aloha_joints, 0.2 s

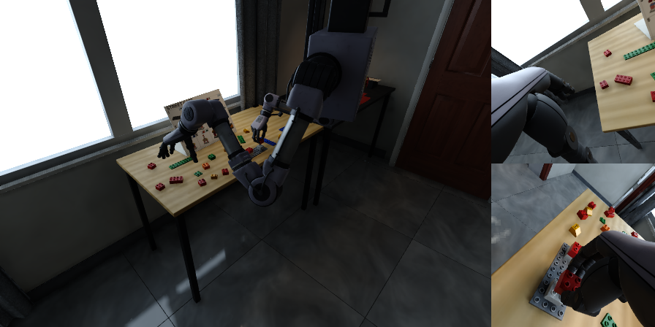R joints 0 21 104 55 -87 -64, 404 -276 67, 0 0 -100, 30 95 0, 25, tips 14 28 124, 22 67 125, 5 68 125, -12 42 56, -28 40 51. L joints 8 26 131 23 -99 17, 460 340 288, 0 0 -100, -100 0 0, 96, tips 15 12 123, 26 -105 124, 5 -106 125, -16 -106 122, -40 -102 103. Torso joints 534. Base. Camera -110 968 789, 37 -75 -55, -90 -43 -1
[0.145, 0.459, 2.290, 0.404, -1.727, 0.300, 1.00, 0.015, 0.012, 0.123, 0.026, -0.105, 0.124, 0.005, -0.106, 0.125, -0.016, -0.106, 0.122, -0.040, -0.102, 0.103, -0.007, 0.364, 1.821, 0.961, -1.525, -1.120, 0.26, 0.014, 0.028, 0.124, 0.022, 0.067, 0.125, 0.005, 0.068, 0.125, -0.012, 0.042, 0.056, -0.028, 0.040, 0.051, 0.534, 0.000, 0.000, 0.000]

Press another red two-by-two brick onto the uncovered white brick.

[0.145, 0.459, 2.290, 0.405, -1.727, 0.300, 1.00, 0.015, 0.012, 0.123, 0.026, -0.105, 0.124, 0.005, -0.106, 0.125, -0.016, -0.106, 0.122, -0.040, -0.102, 0.103, -0.008, 0.365, 1.818, 0.962, -1.522, -1.123, 0.11, 0.021, 0.070, 0.103, 0.020, 0.043, 0.116, 0.005, 0.045, 0.114, -0.012, 0.043, 0.055, -0.028, 0.041, 0.051, 0.533, 0.000, 0.000, 0.000]
